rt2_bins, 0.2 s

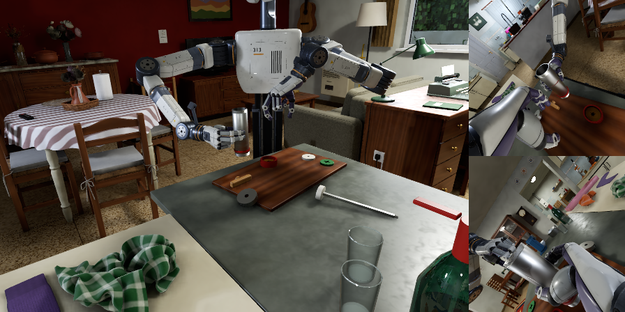R 497 -105 172, -17 99 0, 99 17 0, 46, tips 15 16 124, 24 77 125, 7 78 126, -10 43 56, -22 42 51. L 506 34 234, 0 0 -100, -23 97 0, 56, tips 15 -11 125, 24 -82 125, 6 -82 126, -10 -40 66, -21 -40 59. Base. Camera 1582 -23 519, -92 -9 -37, -8 100 -4

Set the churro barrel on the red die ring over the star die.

0 111 154 129 128 128 128 171 128 128 128 128 128 128 128 128 128 128 128 128 128 128 128 135 131 140 128 129 143 105 128 128 128 128 128 128 128 128 128 128 128 128 128 128 128 128 128 128
